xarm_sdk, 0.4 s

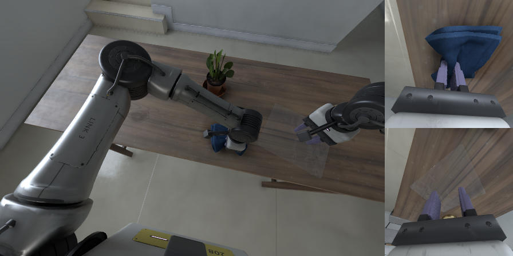R 429 -321 156, 0 0 -100, 71 70 0, 40. L 387 -108 45, 0 0 -100, 100 0 0, 11. Base. Camera 215 11 572, 35 7 -93, 20 -98 0
right.set_servo_cartesian([429.0, -321.1, 155.9, 179.8, 0.1, 134.8])
right.set_gripper_position(363)
left.set_servo_cartesian([386.7, -107.7, 44.9, 179.7, 0.1, 89.8])
left.set_gripper_position(101)
base.move(0.0, 0.0, 0.0)

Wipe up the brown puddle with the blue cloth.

right.set_servo_cartesian([429.4, -321.3, 156.2, 179.8, 0.1, 134.8])
left.set_servo_cartesian([352.1, -108.8, 24.7, 179.7, 0.1, 89.9])
left.set_gripper_position(200)
base.move(0.0, -0.1, 0.0)
